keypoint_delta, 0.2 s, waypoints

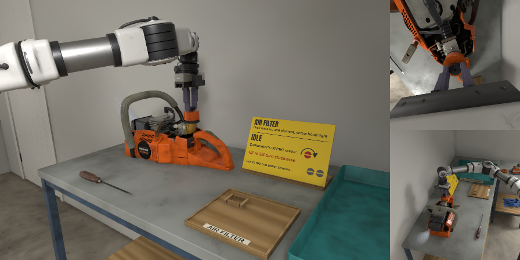R -20 158 985, 0 100 0, 68 0 73, 26. Base. Camera 364, -1 24 97, 100 4 0

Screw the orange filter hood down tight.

R500500499497501522507500478 B500500500
